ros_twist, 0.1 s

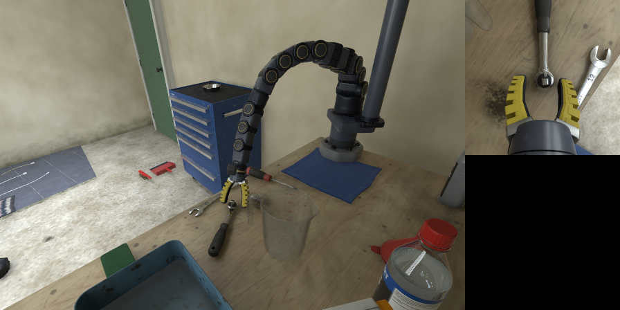R 421 348 27, 16 51 -85, 96 -28 1, 50. Camera 342 891 496, 12 -87 -49, -99 -10 -6

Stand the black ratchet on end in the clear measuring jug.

twist: {linear: {x: 0.052, y: 0.164, z: 0.121}, angular: {x: 0.18, y: -0.07, z: -0.02}}
gripper: {position: 0.047}
